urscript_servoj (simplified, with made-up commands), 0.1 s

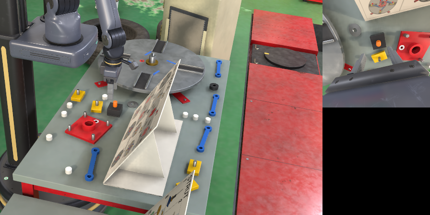R joints 38 43 111 2 26 -44, 335 -212 90, 1 1 -100, 9 -100 -1, 65. Torso joints 584. Base. Camera 710 -1620 1011, -11 82 -56, 98 19 9
servoj([0.6642, 0.7425, 1.9381, 0.0279, 0.4591, -0.7750])
rq_move(105)
set_torso([0.584])
set_base([0.000, 0.000, 0.0000])

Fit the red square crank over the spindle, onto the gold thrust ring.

servoj([0.8195, 0.7660, 1.8470, 0.0082, 0.5258, -0.8688])
set_base([0.000, 0.000, -0.0001])
